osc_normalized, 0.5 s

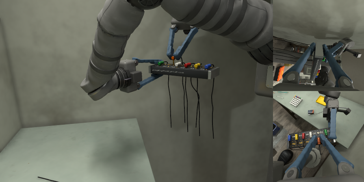R 327 271 310, -9 63 -77, 99 14 0, 9. L 382 291 263, -6 -100 3, 2 3 100, 24. Camera -161 899 417, 71 -65 -28, -69 -73 -5

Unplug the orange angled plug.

[0.000, 0.000, 0.000, 0.000, 0.000, 0.000, 0.92, 0.000, 0.002, 0.067, 0.000, 0.000, 0.000, 1.00]
